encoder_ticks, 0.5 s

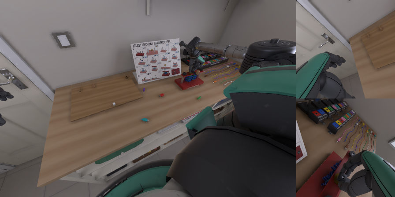R joints 100 81 -111 67 -121 76 -89, 404 -718 134, 0 0 -100, -11 -99 0, 17, tips 15 30 125, 23 62 125, 6 62 125, -10 43 56, -22 41 51. L joints 53 41 -30 118 44 -104 42, 486 189 280, 0 0 -100, -100 0 0, 96, tips 15 12 123, 21 -106 124, 4 -106 125, -13 -107 122, -28 -104 102. Torso joints 352. Base. Head -37 46. Camera 79 -49 528, 53 -42 -74, -60 -80 2
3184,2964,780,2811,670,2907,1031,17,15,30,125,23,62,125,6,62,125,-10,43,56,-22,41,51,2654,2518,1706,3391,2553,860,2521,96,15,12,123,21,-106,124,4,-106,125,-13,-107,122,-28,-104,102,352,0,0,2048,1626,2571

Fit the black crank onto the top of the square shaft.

3164,2958,774,2804,676,2887,1043,2,15,51,118,22,54,122,6,50,119,-10,43,56,-21,41,52,2655,2517,1706,3390,2553,860,2521,96,15,12,123,21,-106,124,4,-106,125,-13,-107,122,-28,-104,102,352,0,0,2048,1625,2569
